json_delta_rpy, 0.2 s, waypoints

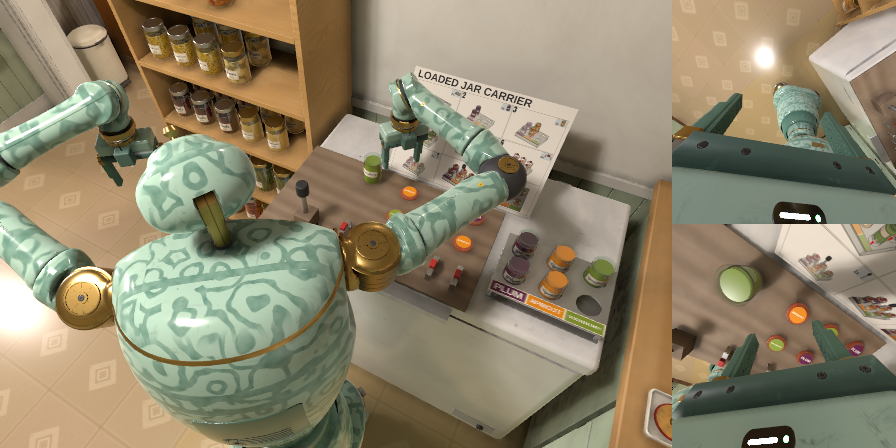R 466 -400 139, -1 -1 -100, 13 -99 0, 76. L 419 218 249, 0 0 -100, 0 -100 0, 110. Base. Camera -327 -144 968, 60 -5 -80, -15 -99 -4

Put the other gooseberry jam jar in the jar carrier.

{"right": {"position": {"x": 35.6, "y": 36.4, "z": -1.5}, "rotation": {"roll": 0.2, "pitch": -0.5, "yaw": 0.1}}, "left": {"position": {"x": -0.1, "y": 0.0, "z": -0.3}, "rotation": {"roll": -0.1, "pitch": 0.0, "yaw": 0.0}}}
